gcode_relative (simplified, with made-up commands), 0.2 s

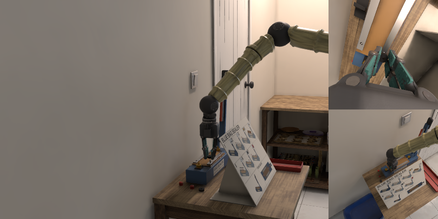R 743 -605 121, 0 0 -100, -83 56 0, 20. Base. Camera 1432 1053 691, -27 -94 -19, -96 28 -3

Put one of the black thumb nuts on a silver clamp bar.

G91 G1 X-1.2 Y-1.2 Z-3.2 A0.1 B0.0 C0.5 S16.6
